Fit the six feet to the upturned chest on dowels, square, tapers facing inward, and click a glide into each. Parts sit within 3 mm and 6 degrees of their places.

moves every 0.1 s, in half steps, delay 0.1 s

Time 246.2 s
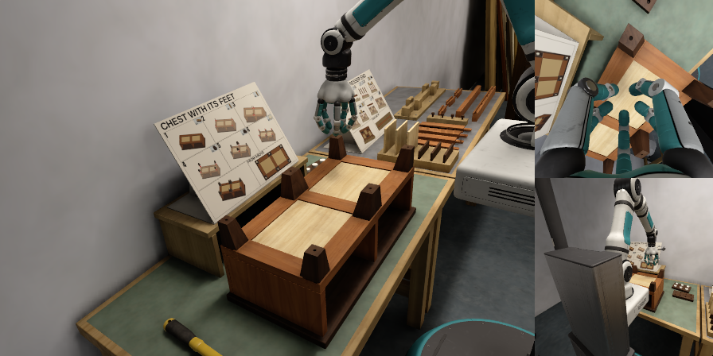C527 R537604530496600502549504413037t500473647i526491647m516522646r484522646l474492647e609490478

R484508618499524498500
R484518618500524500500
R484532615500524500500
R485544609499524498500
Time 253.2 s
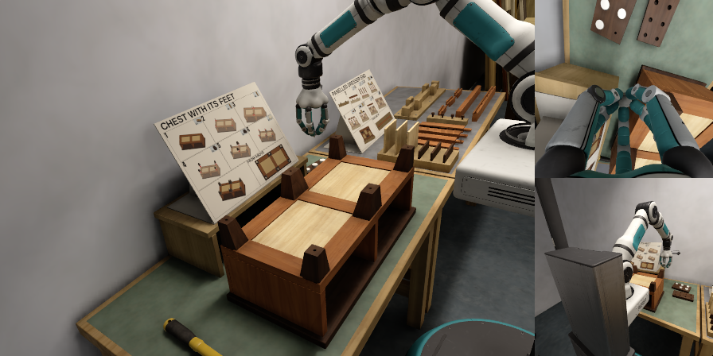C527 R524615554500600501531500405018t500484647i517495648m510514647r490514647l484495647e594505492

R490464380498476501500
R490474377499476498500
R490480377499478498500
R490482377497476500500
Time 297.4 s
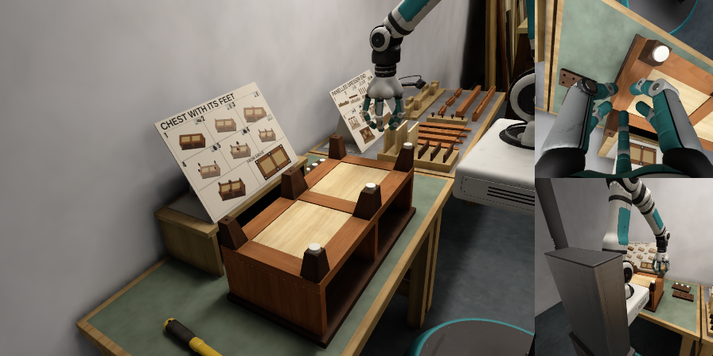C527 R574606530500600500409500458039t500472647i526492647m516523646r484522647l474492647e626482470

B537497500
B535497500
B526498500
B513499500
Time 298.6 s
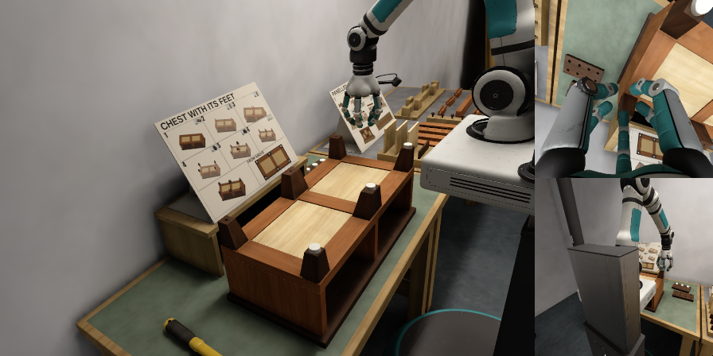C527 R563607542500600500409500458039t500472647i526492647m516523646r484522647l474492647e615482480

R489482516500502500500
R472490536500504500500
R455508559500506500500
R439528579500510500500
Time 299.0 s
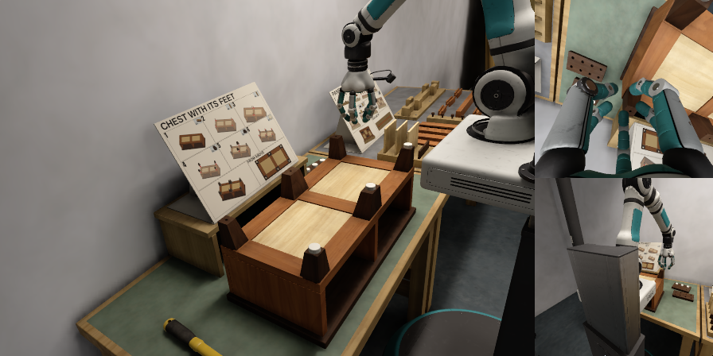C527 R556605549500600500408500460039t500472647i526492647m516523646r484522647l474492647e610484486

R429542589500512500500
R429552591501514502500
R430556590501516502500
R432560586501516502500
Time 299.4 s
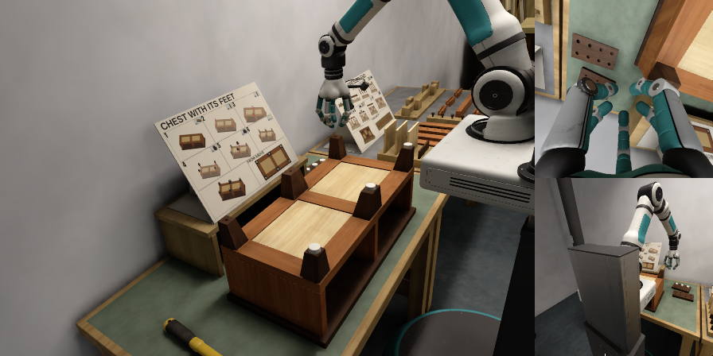C527 R540616569501600499405501470039t500472647i526492647m516523646r484522647l474492647e595497505

R433564583501516502500
R436572578501516502500
R441582575502514503500
R448592564502512503500
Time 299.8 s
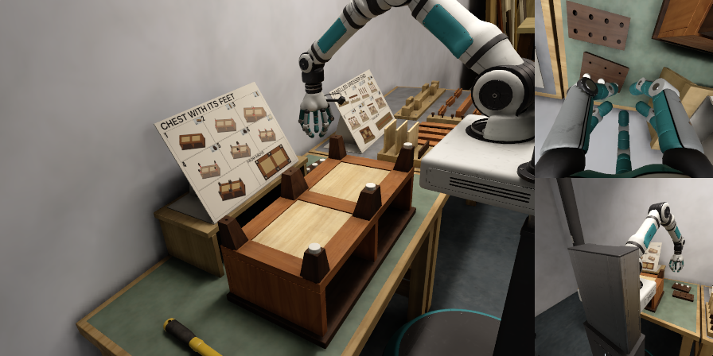C527 R525635589500600499402500482039t500472647i526492647m516523646r484522647l474492647e582517521

R457598553501510502500
R471592535501508502500
R484578519
R494560509504502502500
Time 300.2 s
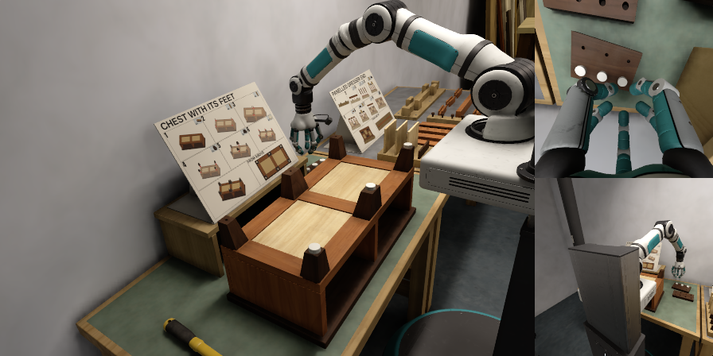C527 R519653595500600499401500487039t500472647i526492647m516523646r484522647l474492647e575537529

R500546503
R500530500
R502518499500500500500
R502508499
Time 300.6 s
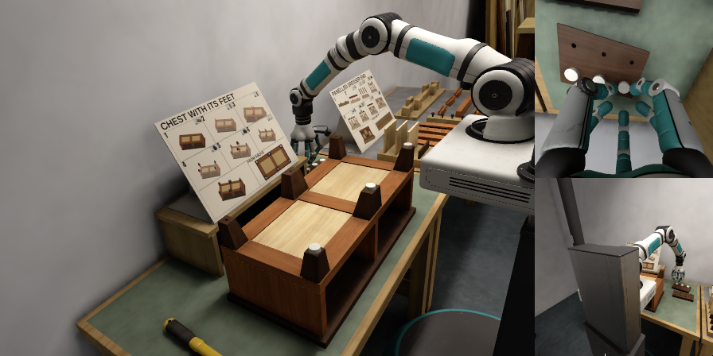C527 R519661596500600500401500488039t500472647i526492647m516523646r484522647l474492647e574542531

hold
hold
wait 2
R503496498
hold
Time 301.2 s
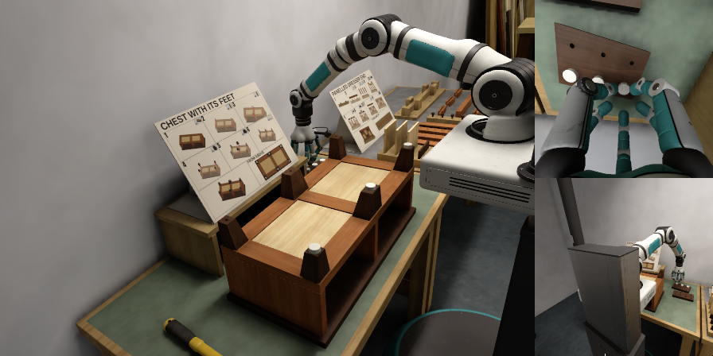C527 R519661596500600500401500488039t500472647i526492647m516523646r484522647l474492647e573542531

hold
hold
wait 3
R503514498
R503530498
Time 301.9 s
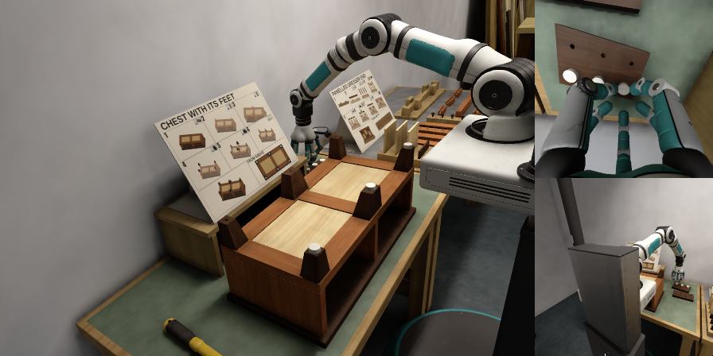C527 R519661596500600500401500488039t500472647i526492647m516523646r484522647l474492647e573542531

R503536498
R503532500t500502500i498500500m499499500r502498500l502500500
R503526500t500506500i495501500m497496500r503496500l505501500
R502518499r503496500
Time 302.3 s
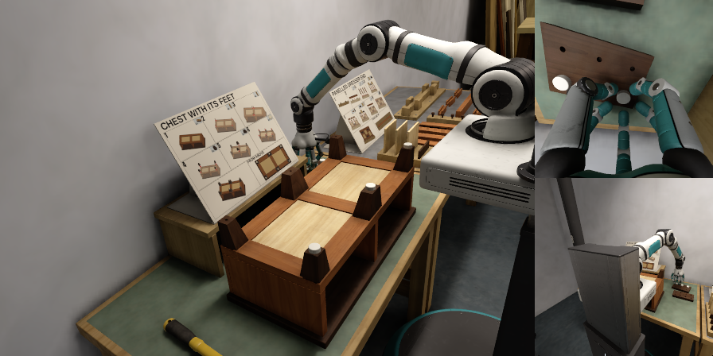C527 R519669596500600500401500488038t500473647i526492647m516522646r484521647l475492647e572548532

R502508499t500506500i495502500m497496500r503495500l505502500
Rt500505500i495502500m497496500r503496500l505502500
Rt500505500i495502500m497496500r503496500l505502500
Rt500506500i495502500m497496500r503495500l505502500
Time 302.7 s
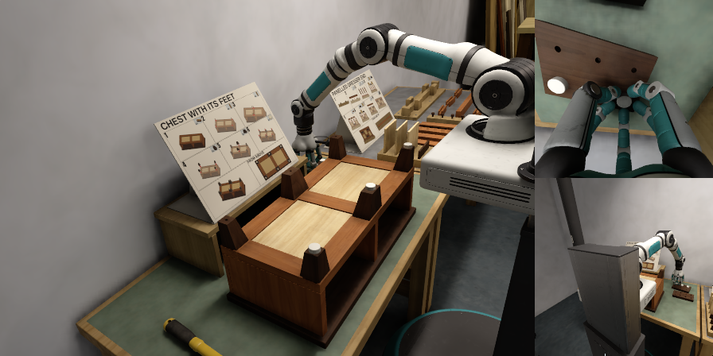C527 R519670596500600500401500488024t500481647i519494647m512517647r488516647l481494647e572548532

Rt500505500i495502500m497496500r503496500l505502500
Rt500501500i495502500m497495500r500499500l505502500
Rt500503499i497501499m499498499r502498499l502501499
Rt500505497i494502496m497495496r504494496l505502496
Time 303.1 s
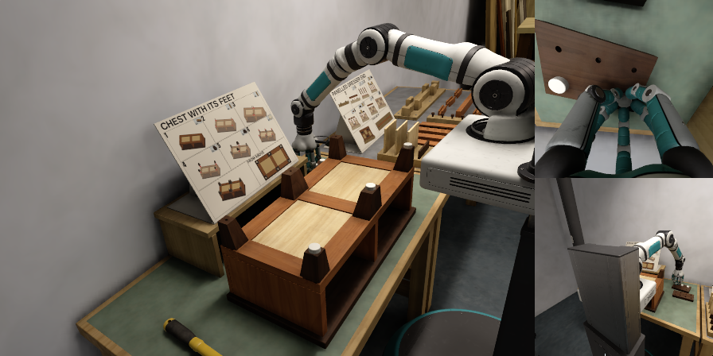C527 R519670596500600500401500488020t500483648i517494648m511515648r489515648l484495648e572548532

hold
R503500498i495502497m497495497r504495497
R502492499l505501498
R502484499m497496498
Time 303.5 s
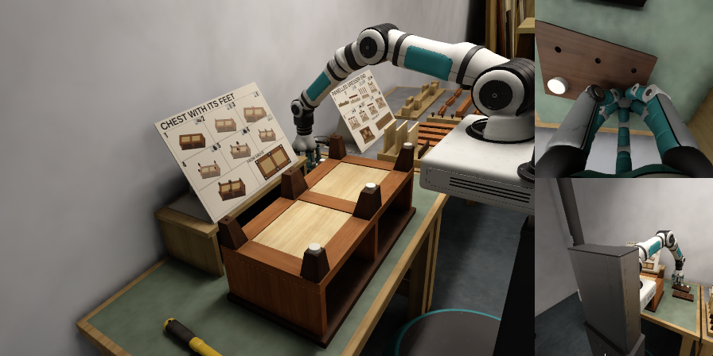C527 R519670596500600500401500488019t500484647i517494647m511515647r490515647l484495646e572548532

R502476499
R502474499
R502476499
R502484499
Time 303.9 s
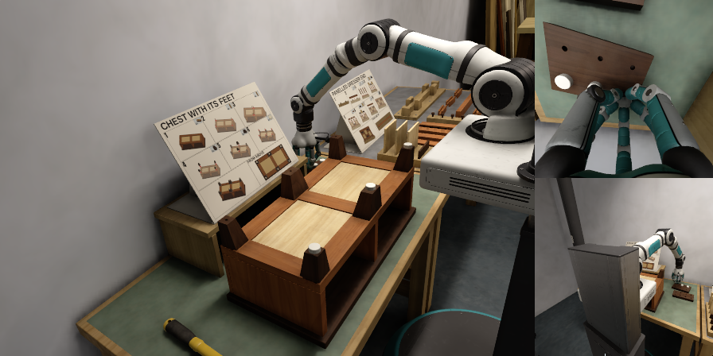C527 R519665596500600500401500488019t500484647i517494647m511515647r490515647l484495647e573544531

hold
hold
hold
R502484499
R503464498500498500500
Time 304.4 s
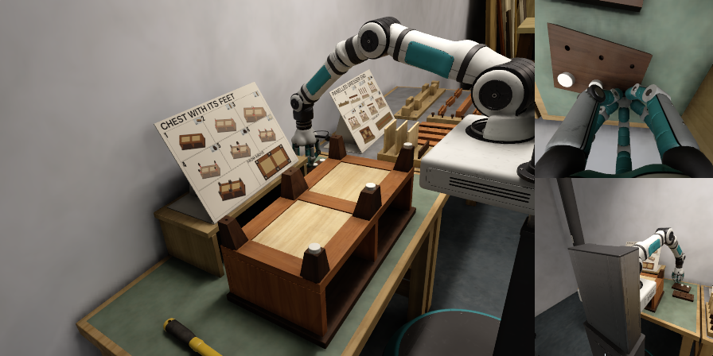C527 R519665595500600500401500488019t500484647i517494647m511515647r490515647l484495647e573543531

R502432493500494500500
R504408485500492500500
R503390470500488500500
R503384455498486501500
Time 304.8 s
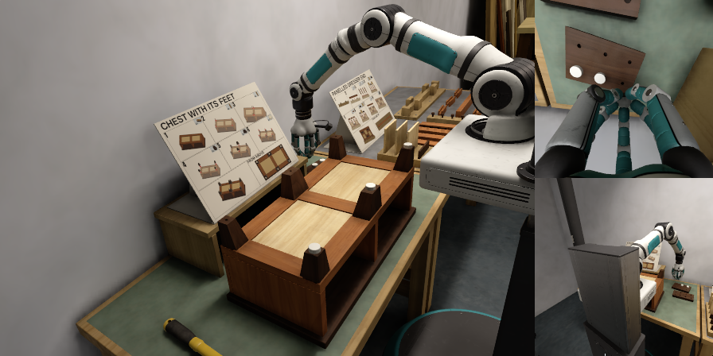C527 R519645592500600500402500481019t500484647i517494647m511515647r490515647l484495647e576529526

R503388440498484501500
R500396427499482498500
R496408412499482498500
R492418403500482500500
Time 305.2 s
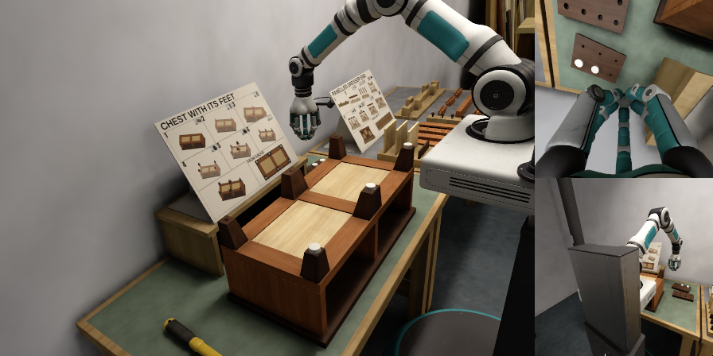C527 R519623576500600500405500469019t500484647i517495647m511515647r490515647l484495647e582509513

R487428397500480500500
R482438390499478498500
R477450387497478500500
R470458385497478500500
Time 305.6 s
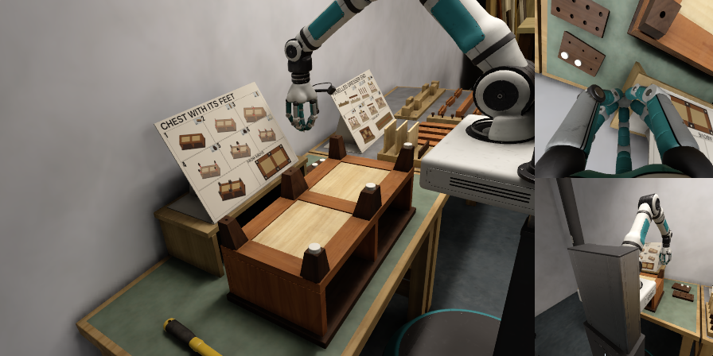C527 R515609552500600500411500454019t500484647i517495647m511515647r490515647l484495647e586497498

R465464384499478498500
R460470385500478500500
R456474385498476501500
R454476387497476500500
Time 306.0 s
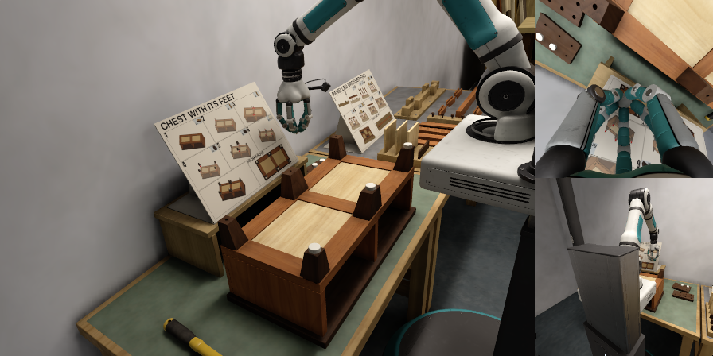C527 R506603527500600501421500439019t500484647i517495647m511515647r490515647l484495647e587493486

R450476387498478501500
R448476389498478501500
R447476390498478501500
R445476391498478501500
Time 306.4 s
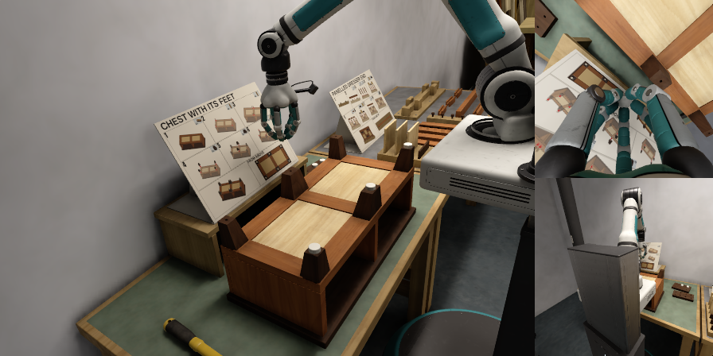C527 R495598505500600500431500428019t500484647i517495647m511515647r490515647l484495647e584493478

R444478389500478500500
R444478389500480500500i496503497m496496497r503494497
R444480389498480501500
R445482391498482501500
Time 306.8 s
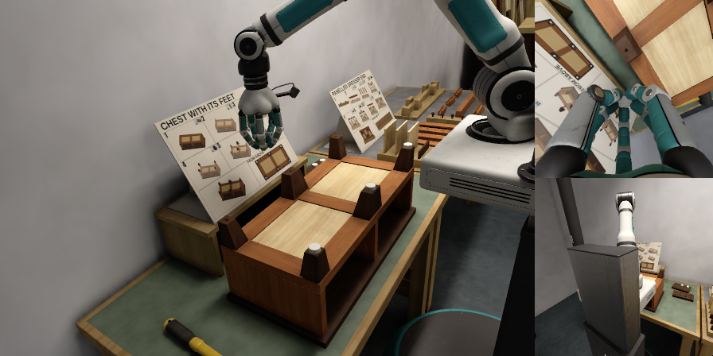C527 R481593477500600501445501416019t500484647i517495646m510516646r489514647l484495647e577496470

R447488390498482501500
R447492387498484501500
R450500387498486501500
R452512391498486501500i496501498m498495498r505495497l505502497
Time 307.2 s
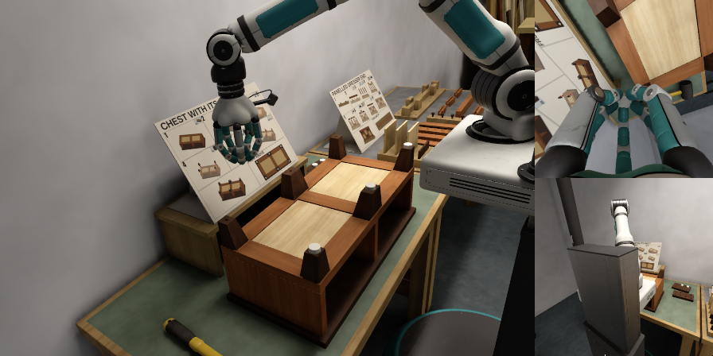C527 R470592455500600500454500411019t500484647i517495646m510516646r489514647l484495647e567504461

R463528408498490501500
R474540429498494501500
R487544460
R498542484
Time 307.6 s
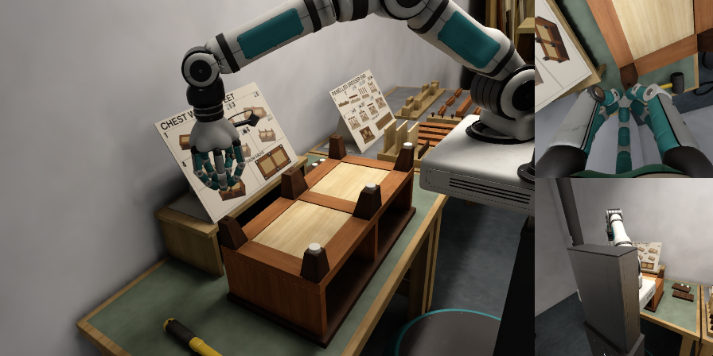C527 R462600436500600500461500408019t500484647i517495646m511515647r490515647l484495646e560513454

R503532498
R503522500
R503512500
R503506500
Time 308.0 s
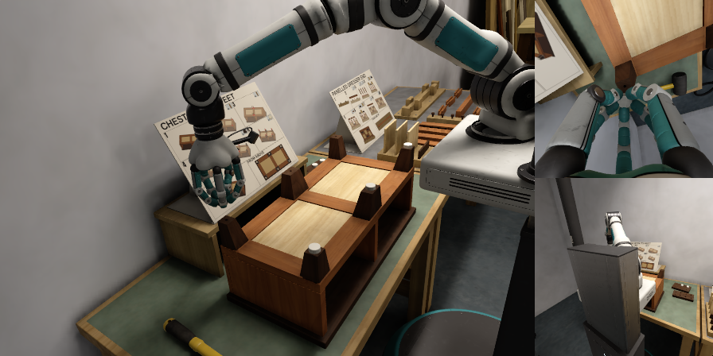C527 R461606435500600500461500408019t500484647i517495646m511515647r490515647l484495646e558515453

R504502502
hold
hold
hold
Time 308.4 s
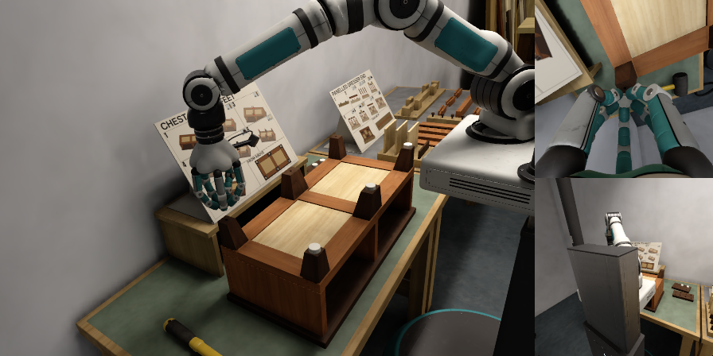C527 R461607436500600500461500408019t500484647i517495646m511515647r490515647l484495646e558515453

hold
hold
hold
R506496501
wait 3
Ri496502499m496496498r504494497l504501499
hold
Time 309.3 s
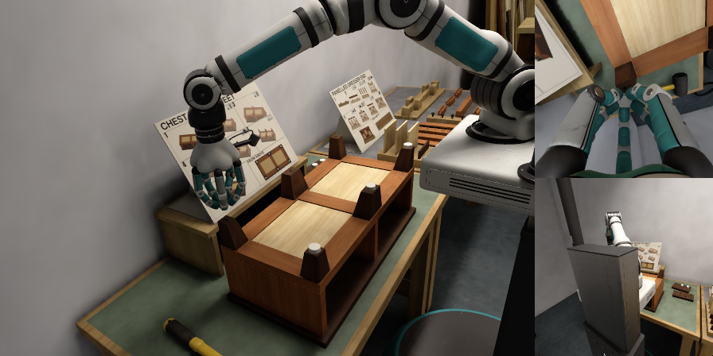C527 R462607436500600500461500408019t500484647i517495646m511515647r490515647l484495646e559515453

R503498500
hold
hold
R503508500
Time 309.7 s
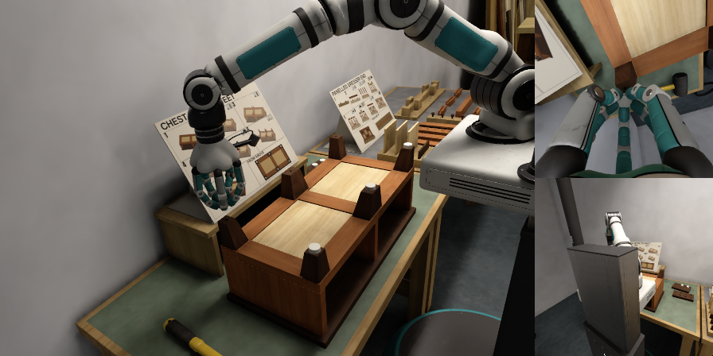C527 R462607436500600500461500408019t500484647i517495647m511515647r490515647l484495647e559515453

R503520498
R503524498
R503520500500498500500
R504516502
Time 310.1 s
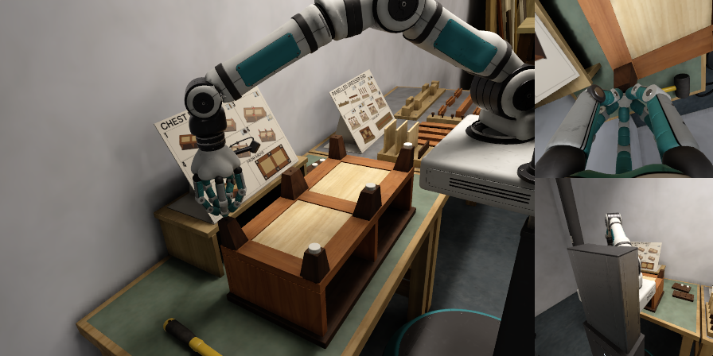C527 R462612435500600500461500408019t500484647i517495647m511515647r490515647l484495647e557516453

R503510500
R503506500
R503504500
R503504500
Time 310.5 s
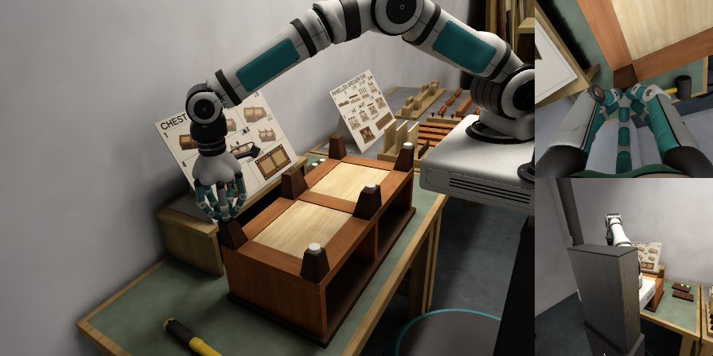C527 R462614435500600500461500408019t500484647i517495647m511515647r490515647l484495647e557517453

R503504500
hold
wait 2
R503500500t500502499i498501499m498497499r502497498l502501499
R503502500t500500499i499500500m500499500r500499500l501500500
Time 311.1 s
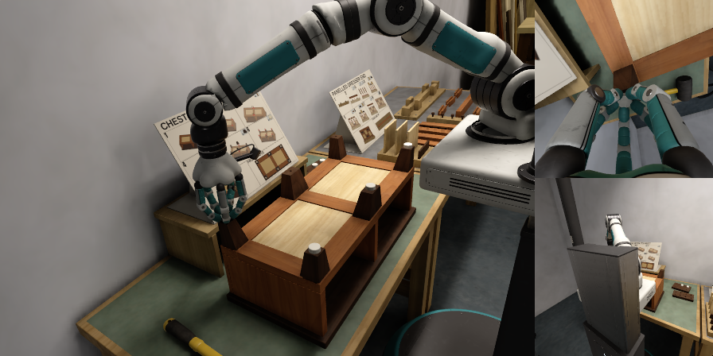C527 R462615435500600500461500408019t500484647i517495647m511515647r490515647l484495647e556518453

Rt500499500i501500500m500501500r500501500l499500500
R503496500m500501500r499501500
R504488499t500499500i501500500m500501500l498500500
R503482498t500499500i501500500m501501500r499501500l498499500
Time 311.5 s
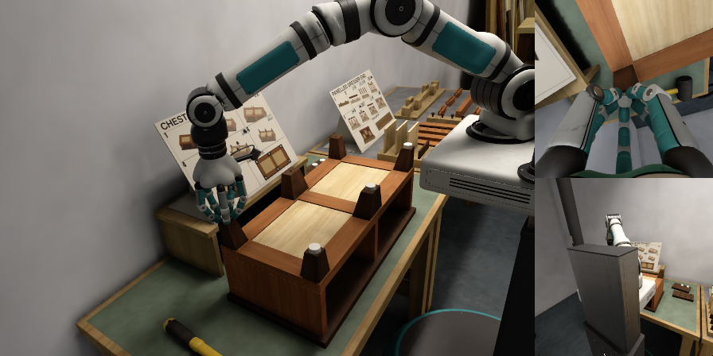C527 R462615435500600500461500408022t500482647i519494647m512517648r489516647l483495647e557517453

R503486498t500495500i505498500m503504500r497504500l495498500
Ri504499499m503503499r498503499
R503496500i502499499m501502499
Rm500500499
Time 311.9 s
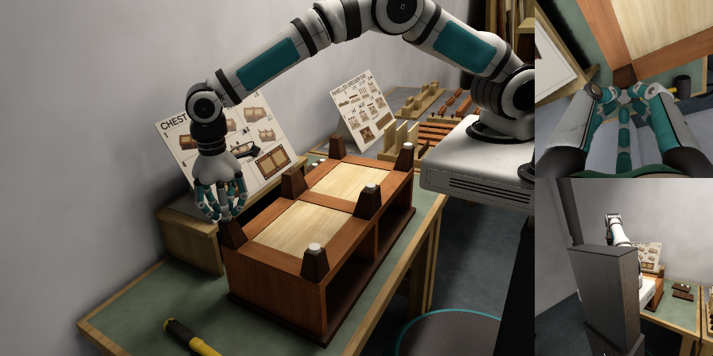C527 R462613435500600500461500408029t500478647i522493647m514519647r487518647l479493647e557517453

Rt500503499i498500500m499498500r501498500l503501499
Rt500506499i495502500m497495500r503495500l506502499
R503496500i492503500m495493500r505492500
Rt500504500i495502500m497496500r503496500l505502500
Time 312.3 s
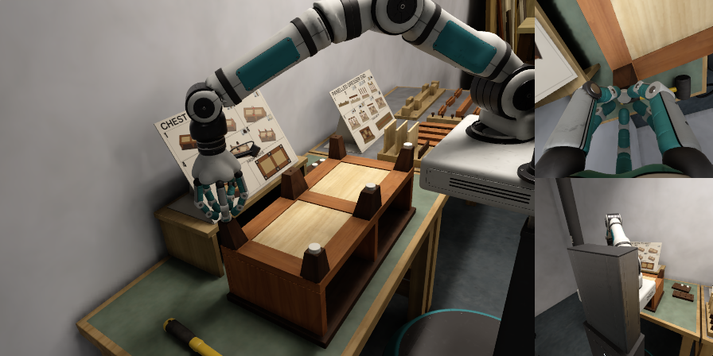C527 R462613435500600500461500408021t500482646i518494647m512516647r489515647l483494647e557517453

Rt500504501i495501500m497496500r503496500l505502500
R503500500t500504501i496501500m497496500r502497500
Rt500506497i490503495m494491495r506491495l509503495
R504504499t500501500i498501500m499499500r501499500l501500500
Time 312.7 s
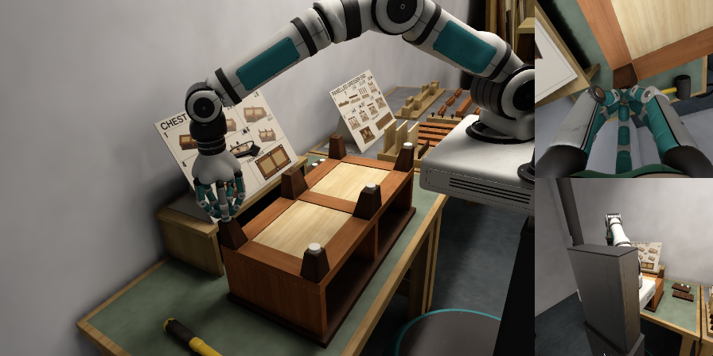C527 R462613435500600500461500408012t500486647i513496647m509512647r492511647l487496647e557517453

R504508499t500501500m500500501
R503514500t500499501m501501501r499501501
R504524502
R504530502i502500501m501501501
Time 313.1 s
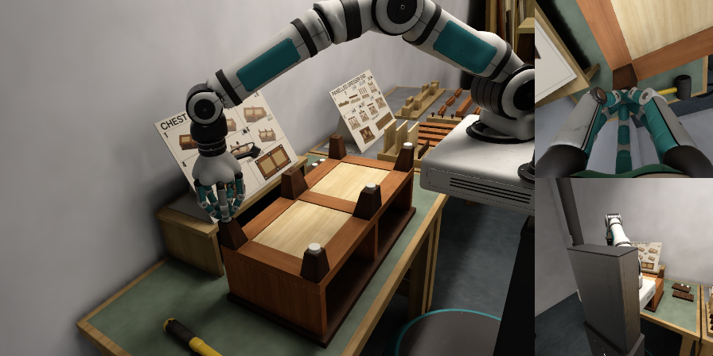C527 R462614435500600499461499408009t500487647i510496646m507509646r492510647l487496647e557518453

R504534502i503500502l501500500
R504536502i504500502m502502502
R502538503i504500503m502502503l501501500
Rt500501500i505500503
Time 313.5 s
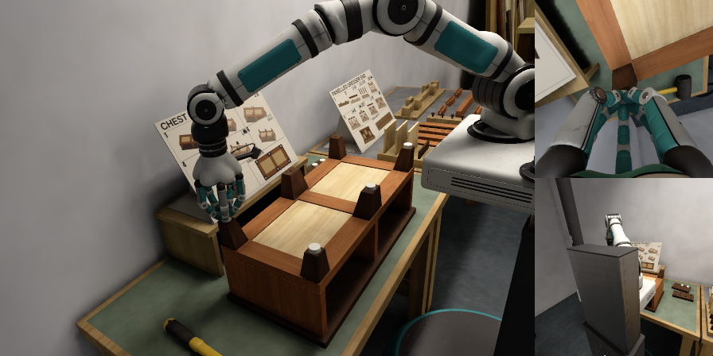C527 R462614435499600499461499408009t500487647i510496645m506509645r492510647l487495647e556518453

Ri505501504m503503504
hold
Ri506501504m503504504
Rm504505504
R502528503i507501504l501502499
R504516502t500500499i509501504m505507504r500502500l499502499
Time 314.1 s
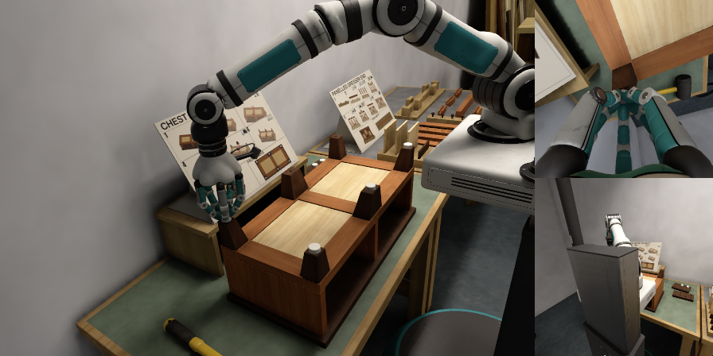C527 R462614435500600499461499408009t500487647i510495646m506509646r492510647l488496647e556518453

R504506502t500496499i514500504m508511504r498504500l495500499
R505496504t500492500i518498504m511515504r496507500l492497500
R507482502t500489500i523496503m513519503r494509500l489496500
R508468507501502502500t500489500i518495501m507510499r493509500l489496501
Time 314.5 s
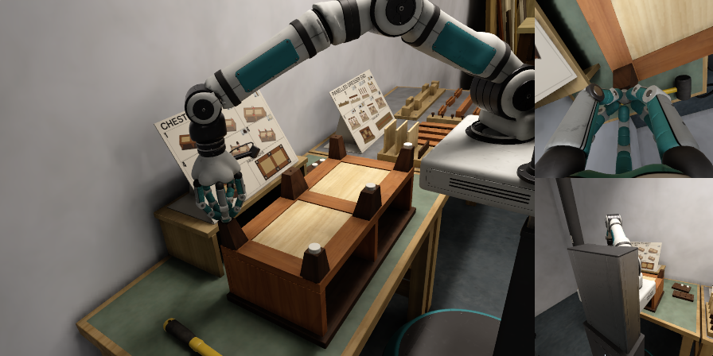C527 R462612435500600500461500408032t500478646i528494649m517523649r488517646l480494646e557517453

R514452525501506502500t500493500i504497498m501502498
R522446546500508500500i497499498
R535454573500510500500i494500498m498498499
R547468595500512500500i496500499
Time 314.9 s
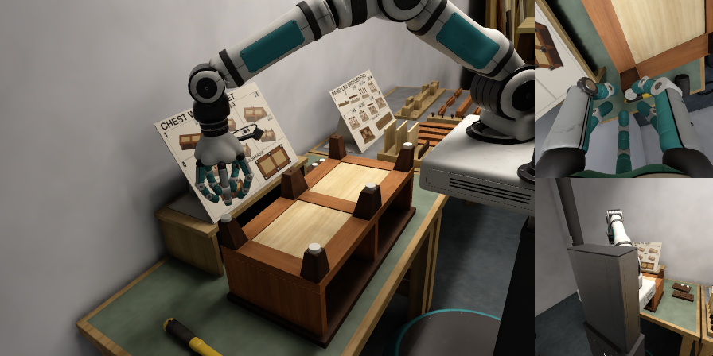C527 R466603445500600500456500410040t500473646i528492647m517523647r484522646l474492647e563509458

R555482606500514500500
R558494609500514500500
R560502610502516499500
R562506609502518499500
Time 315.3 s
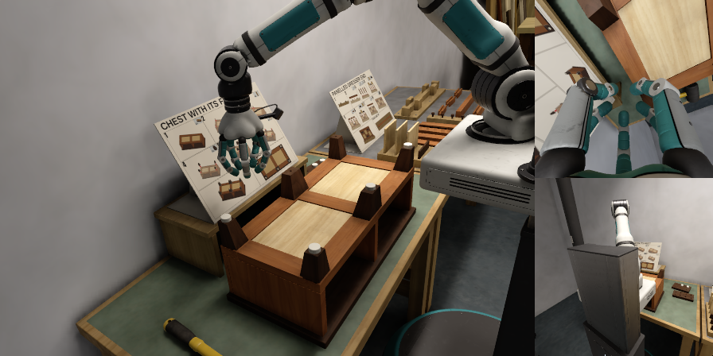C527 R479601472500600500445500417039t500473646i526492646m516523647r484522646l473492647e573499467

R562510606500518500500
R564512605500520500500
R565514606502522499500
R564516607502522499500
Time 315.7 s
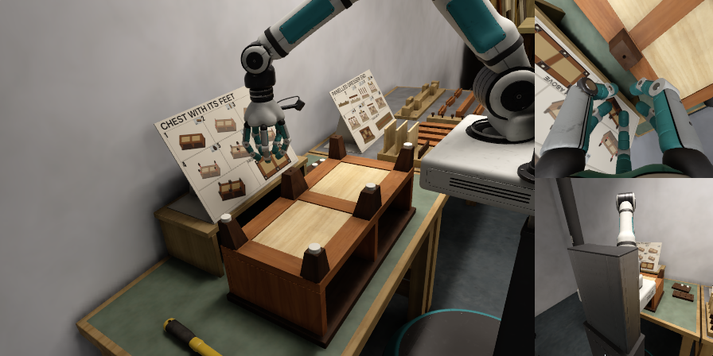C527 R493605496500600500432500426039t500473646i526492646m516523647r484522646l473492647e581494475

R562516606502522499500
R562516606502522499500
R561516607500522500500
R559516608500522500500
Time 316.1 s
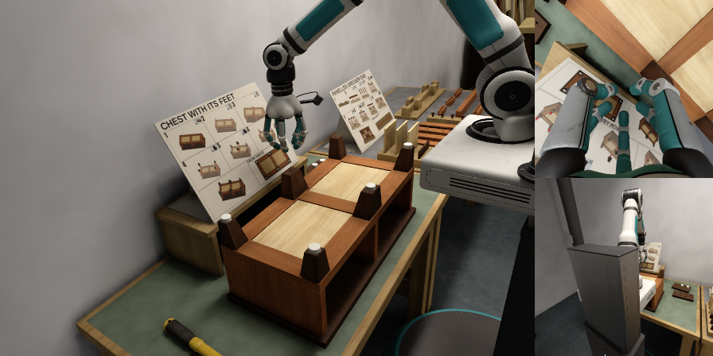C527 R506609519500600499421499439039t500473646i526492646m516523647r484522646l473492647e586493483

R556516608502522499500
R553516610502522499500
R552518611502522499500
R549520611500522500500
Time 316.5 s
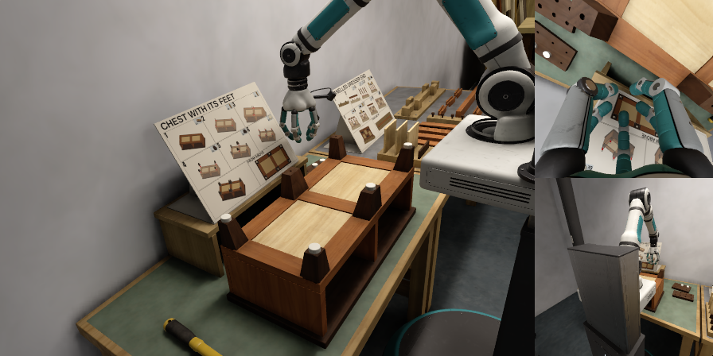C527 R517613544500600499412500453039t500473646i526492646m516523647r484522646l473492647e587495493

R543522613501522502500
R540524615503520500500
R536530613502520499500
R530536613502520499500
